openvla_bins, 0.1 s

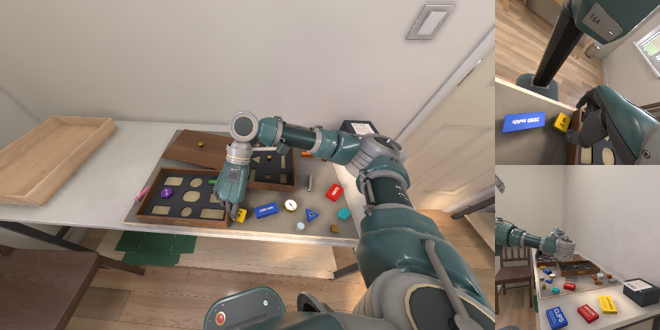R -26 115 472, -1 66 75, -29 72 -63, 31, tips 15 15 124, 15 78 125, 6 44 74, -10 40 66, -21 39 60. Base. Head -14 49. Camera 515, 0 -66 -76

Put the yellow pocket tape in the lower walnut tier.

129 131 132 128 128 128 81 128 128 128 128 128 128 128 128 128 128 128 128 128 128 128 128 128 128 128 128
